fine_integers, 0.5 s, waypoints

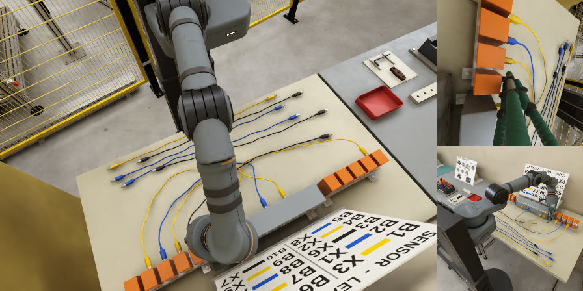R 605 -256 935, -30 -29 -91, -51 -76 40, 19. Base. Camera 730 -199 1683, -42 17 -89, 44 90 -4
60476,-25579,93511,26299,-8218,-2833,1879,0,0,0

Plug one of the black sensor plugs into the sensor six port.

60137,-25677,93511,26270,-8336,-2857,3378,0,-19,-4
